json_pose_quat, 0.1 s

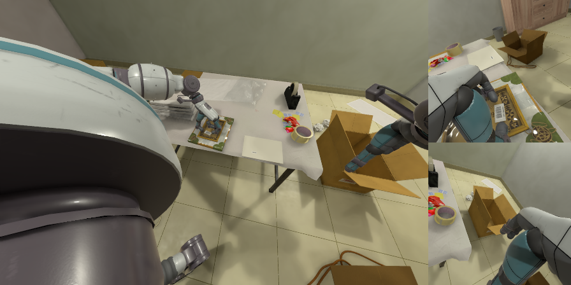R 679 52 282, 0 0 -100, 100 0 0, 119, tips 21 -14 152, 30 130 154, 6 130 155. L 428 544 24, -19 -19 -96, -68 74 -1, 28, tips 24 -24 136, 25 -90 135, 8 -54 93. Camera 211 66 610, 29 54 -79, 88 -47 0
{"right": {"position": [0.679, 0.052, 0.282], "rotation": [0.000, 0.707, 0.707, 0.000], "gripper": 0.119, "thumb": [0.021, -0.014, 0.152], "index": [0.030, 0.130, 0.154], "middle": [0.006, 0.130, 0.155]}, "left": {"position": [0.428, 0.544, 0.024], "rotation": [0.126, 0.360, -0.923, 0.053], "gripper": 0.028, "thumb": [0.024, -0.024, 0.136], "index": [0.025, -0.090, 0.135], "middle": [0.008, -0.054, 0.093]}}

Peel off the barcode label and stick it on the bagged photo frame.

{"left": {"position": [0.428, 0.544, 0.026], "rotation": [0.126, 0.360, -0.923, 0.054], "thumb": [0.023, -0.023, 0.135], "index": [0.024, -0.090, 0.135], "middle": [0.009, -0.054, 0.092]}}
